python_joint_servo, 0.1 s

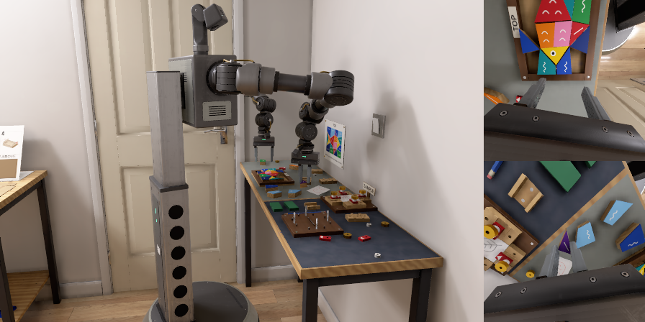R joints 86 36 -118 119 -64 -17 -53, 407 -247 80, 0 1 -100, -68 73 0, 22. L joints 86 26 -117 108 -60 -9 49, 442 176 77, -4 -7 -100, -86 51 0, 70. Torso joints 840. Base. Camera -476 -1504 527, 41 88 -23, 90 -43 -1
right.servo_j([1.502, 0.620, -2.063, 2.069, -1.112, -0.295, -0.929])
right.gripper.move(0.022)
left.servo_j([1.507, 0.453, -2.044, 1.888, -1.044, -0.152, 0.854])
left.gripper.move(0.070)
torso.move(0.840)
base.move(0.000, 0.000, 0.000)

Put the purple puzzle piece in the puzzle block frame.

right.servo_j([1.510, 0.540, -2.045, 2.053, -1.132, -0.274, -0.684])
right.gripper.move(0.017)
left.servo_j([1.518, 0.474, -2.038, 1.902, -1.084, -0.182, 1.018])
